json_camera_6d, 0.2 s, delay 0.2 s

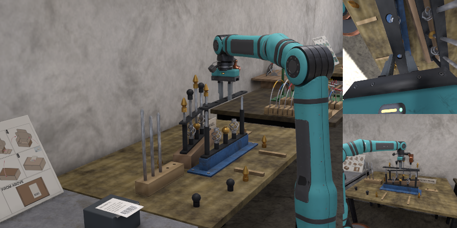R 233 -73 1885, 3 97 23, -84 -10 54, 30. Base. Camera 1410, -3 -97 -23
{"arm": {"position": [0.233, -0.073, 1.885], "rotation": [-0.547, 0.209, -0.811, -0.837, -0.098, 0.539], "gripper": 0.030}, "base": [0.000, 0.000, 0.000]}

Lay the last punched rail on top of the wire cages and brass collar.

{"arm": {"position": [0.233, -0.054, 1.890], "rotation": [-0.547, 0.209, -0.811, -0.837, -0.098, 0.539], "gripper": 0.020}, "base": [0.000, 0.000, 0.000]}
